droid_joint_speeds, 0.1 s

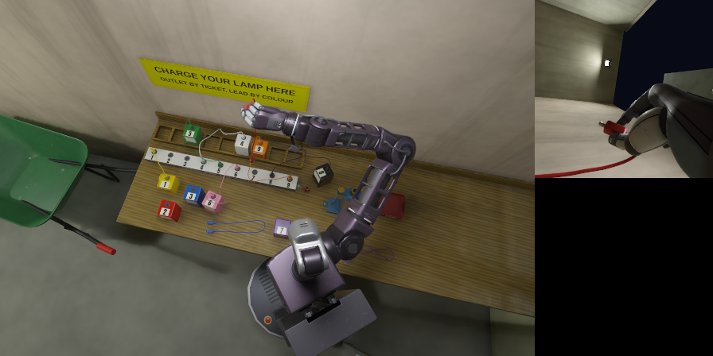R joints -48 125 89 117 65 -25 2, 484 -55 697, 94 24 -25, -8 86 50, 3, tips 14 28 105, 14 50 106, 6 38 53, -9 36 47, -18 35 43. Torso joints 812. Base. Camera 28 105 1387, 34 -16 -93, -46 -89 -1

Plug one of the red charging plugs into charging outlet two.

[0.00, -0.01, 0.01, 0.01, 0.01, 0.00, -0.01, 1.00, 0.000, 0.000, 0.000, 0.000, 0.000, 0.000, 0.000, 0.000, 0.000, 0.000, 0.000, 0.000, 0.000, 0.000, 0.000, 0.000, 0.000, 0.000, 0.00]
